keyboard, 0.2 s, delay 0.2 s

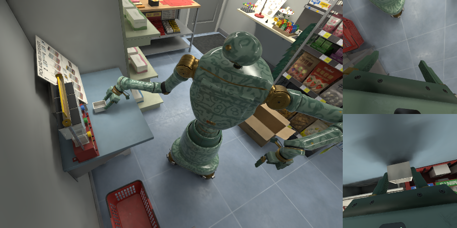R -357 874 769, -64 71 -29, 41 0 -91, 57. L 608 816 355, -1 100 0, 100 1 -7, 110. Base. Camera 1680, 8 77 63, 99 -10 0

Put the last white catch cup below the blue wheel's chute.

R> d1 f1 s19 x10
